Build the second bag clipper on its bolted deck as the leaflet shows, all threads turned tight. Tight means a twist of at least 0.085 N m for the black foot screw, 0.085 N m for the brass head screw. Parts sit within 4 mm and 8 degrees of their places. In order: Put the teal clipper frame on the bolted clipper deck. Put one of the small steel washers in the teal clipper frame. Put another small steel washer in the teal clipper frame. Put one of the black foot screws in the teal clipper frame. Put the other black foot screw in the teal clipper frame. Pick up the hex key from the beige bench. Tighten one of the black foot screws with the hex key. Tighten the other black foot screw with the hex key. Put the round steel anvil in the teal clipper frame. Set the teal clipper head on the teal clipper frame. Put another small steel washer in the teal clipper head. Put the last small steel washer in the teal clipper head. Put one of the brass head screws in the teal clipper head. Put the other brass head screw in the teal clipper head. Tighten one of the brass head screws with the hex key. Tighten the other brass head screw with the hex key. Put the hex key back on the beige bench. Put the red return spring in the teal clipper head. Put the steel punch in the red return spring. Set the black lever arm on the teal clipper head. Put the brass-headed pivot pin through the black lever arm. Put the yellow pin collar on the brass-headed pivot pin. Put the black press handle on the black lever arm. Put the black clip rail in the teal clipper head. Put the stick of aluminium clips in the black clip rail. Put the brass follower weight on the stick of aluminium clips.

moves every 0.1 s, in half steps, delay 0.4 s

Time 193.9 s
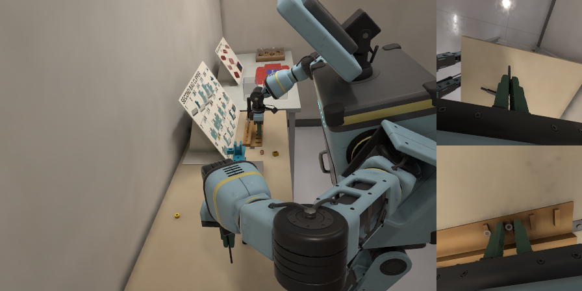C531 R535708619498600500483499401018e597615592 L490659393499600501401499515004e522587325

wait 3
R498484499
R498468493500498500500
R491458466500490500500
R484456438500480500500
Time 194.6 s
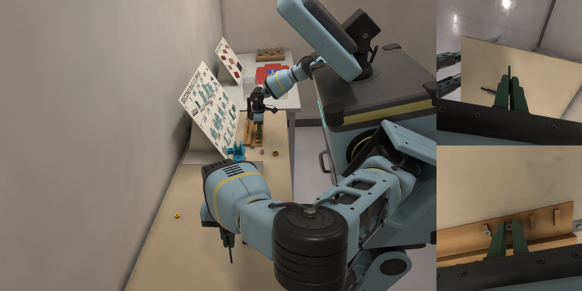C531 R535708619498600500483499401011e597615592 L490659393499600501401499515004e522587325

R479454419500472500500
R475452411500468500500
R473452407498468499500
R475452408498468499500
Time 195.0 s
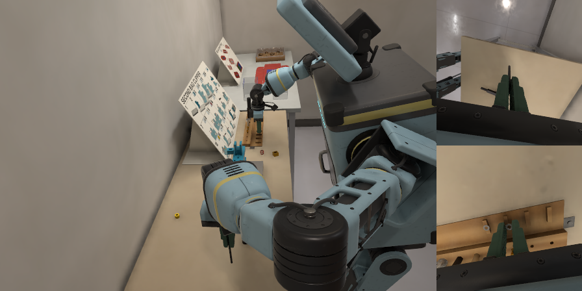C531 R534703618498600500485499401011e599613592 L490659394499600501401499515004e522587325

R475452408500468500500
R475452408500468500500
R475452408498468499500
R475452408498468499500
